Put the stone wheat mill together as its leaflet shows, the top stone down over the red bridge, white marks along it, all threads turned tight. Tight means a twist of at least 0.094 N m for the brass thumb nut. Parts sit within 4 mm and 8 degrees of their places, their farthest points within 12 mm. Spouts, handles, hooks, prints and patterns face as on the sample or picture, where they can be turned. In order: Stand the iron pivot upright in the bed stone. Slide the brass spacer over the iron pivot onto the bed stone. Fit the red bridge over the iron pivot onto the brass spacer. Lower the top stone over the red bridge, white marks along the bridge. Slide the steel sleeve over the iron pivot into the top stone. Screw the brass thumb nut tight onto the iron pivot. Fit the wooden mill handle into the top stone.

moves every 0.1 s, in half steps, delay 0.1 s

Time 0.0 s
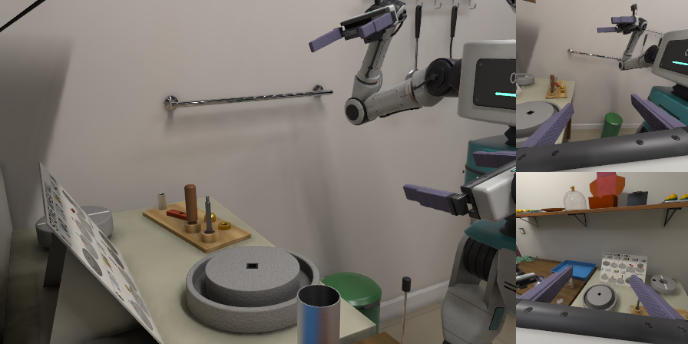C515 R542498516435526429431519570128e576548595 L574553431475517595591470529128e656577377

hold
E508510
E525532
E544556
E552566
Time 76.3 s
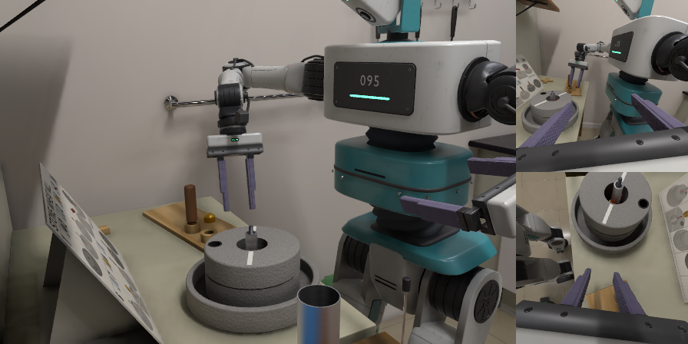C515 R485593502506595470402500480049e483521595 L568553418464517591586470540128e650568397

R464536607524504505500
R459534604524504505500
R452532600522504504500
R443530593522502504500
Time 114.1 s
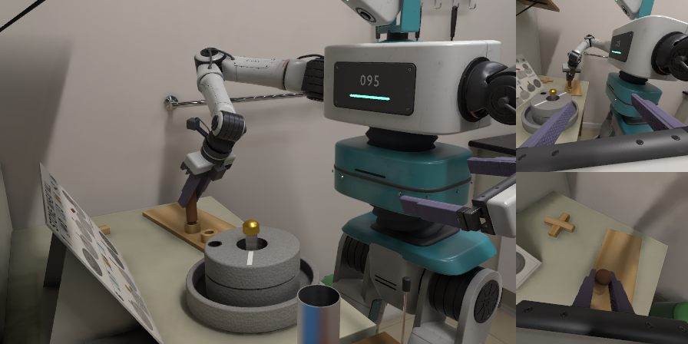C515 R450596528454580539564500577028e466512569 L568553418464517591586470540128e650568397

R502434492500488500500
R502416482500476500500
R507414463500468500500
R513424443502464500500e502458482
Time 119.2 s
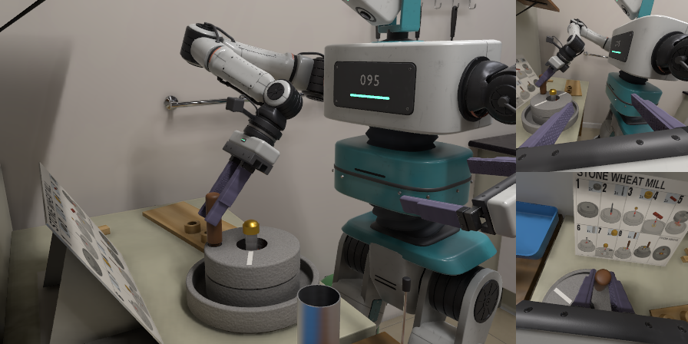C515 R473577448444578473456500590030e466498522 L568553418464517591586470540128e650567397

hold
hold
hold
hold
R509486504
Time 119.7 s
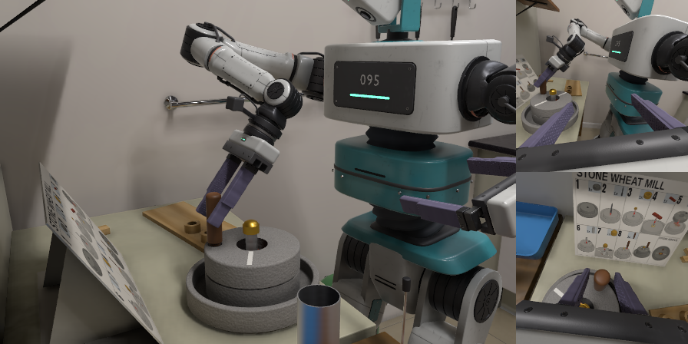C515 R473577448444579473456500590055e466498522 L568553418464517591586470540128e650567397

R522470511
R534448515e511466504
R541432518e517452505
R541424520e520450510
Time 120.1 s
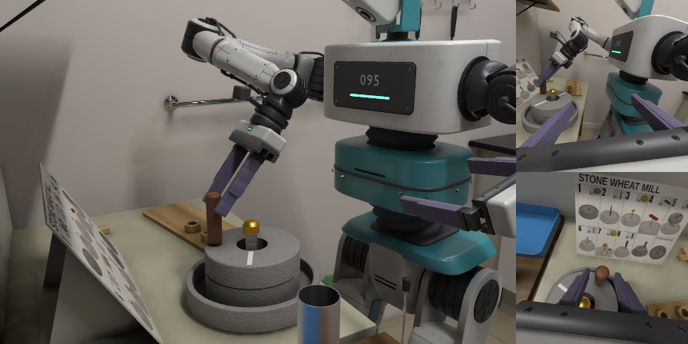C515 R478568451444579473456500590055e468491523 L568553418464517592586470540128e650567397

R537426518e518454512
R528440514
R516456509
R507478504
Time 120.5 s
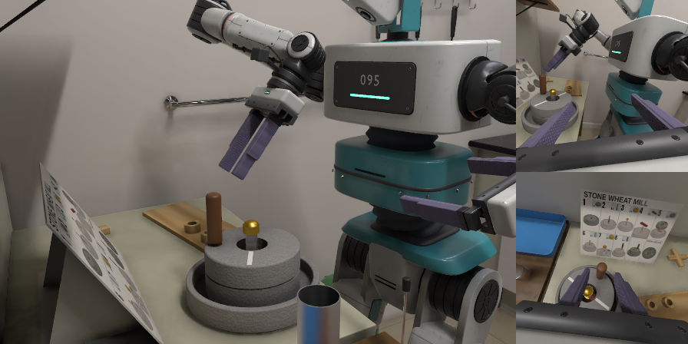C515 R485554454444578473456500590055e472483525 L568553418464517591587470540128e650567397

hold
R500500500
hold
hold
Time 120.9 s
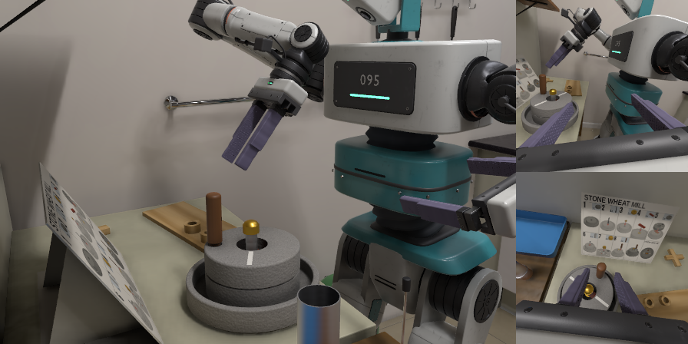C515 R486552455444579473456500590055e472483525 L568553418464517591586470540128e650567397

hold
hold
hold
hold
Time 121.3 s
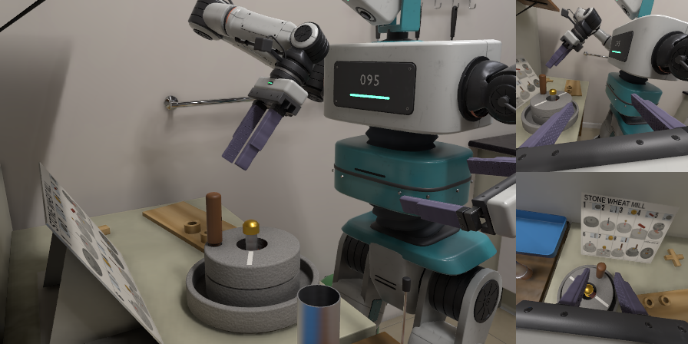C515 R486552455444579473456500590055e472483525 L568553418464517591586470540128e650567397

hold
hold
hold
hold
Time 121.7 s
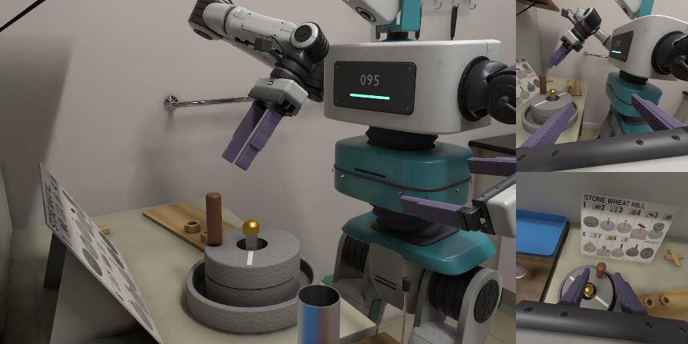C515 R486552455444579473456500590055e472483525 L568553418464517591586470540128e650567397

done
